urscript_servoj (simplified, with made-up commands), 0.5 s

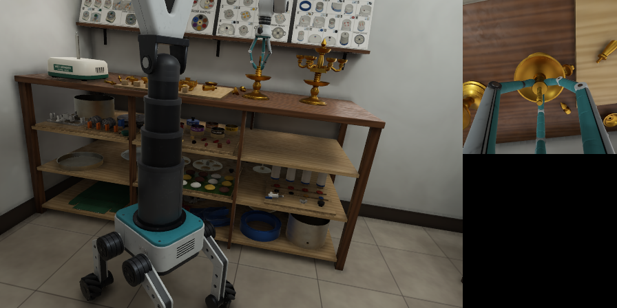R joints 16 138 -89 103 -25 37 120, 103 -695 957, 0 0 -100, 99 -15 0, 23, tips 0 -18 198, 15 8 199, -15 12 199. Torso joints 372. Base. Camera -781 608 1016, 58 -75 -33, -77 -63 10
servoj([0.2714, 2.4036, -1.5447, 1.8019, -0.4433, 0.6445, 2.0987])
rq_move(221)
set_thumb([0.000, -0.018, 0.198])
set_index([0.015, 0.008, 0.199])
set_middle([-0.015, 0.012, 0.199])
set_torso([0.372])
set_base([0.000, 0.000, 0.0000])

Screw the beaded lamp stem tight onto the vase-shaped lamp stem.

servoj([0.2025, 2.4162, -1.5517, 1.8156, -0.3201, 0.6207, 2.3494])
rq_move(216)
set_thumb([0.000, 0.011, 0.187])
set_index([-0.023, -0.008, 0.181])
set_middle([0.019, -0.014, 0.180])
set_base([0.000, 0.000, -0.0002])
